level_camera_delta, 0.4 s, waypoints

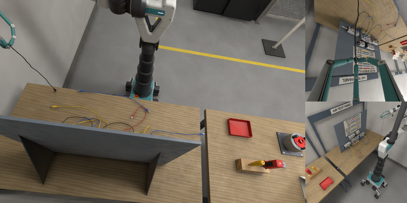R -538 615 533, 44 53 -72, 88 -42 22, 14, tips 0 -12 201, 9 7 198, -14 8 200. Base. Camera 1964, 12 89 44, 99 -13 0

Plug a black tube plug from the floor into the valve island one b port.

R539537484490492494486t500507498i494491497m500499500 B500500500
